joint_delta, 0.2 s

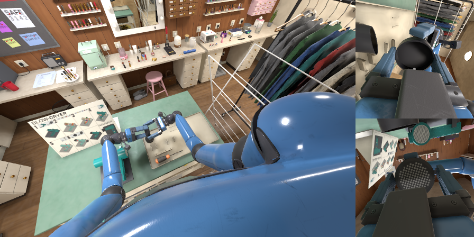R joints 1 15 67 79 -90 82, 519 -2 149, -1 98 -19, -100 -1 0, 94. L joints 1 14 72 75 -90 -4, 520 9 153, 1 -97 -25, 0 -25 97, 80. Torso joints 827. Base. Camera 95 -29 860, 50 -23 -83, -42 -91 0

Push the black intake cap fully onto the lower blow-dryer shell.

R500500502500500502460 L500500500500500500490 B500500500
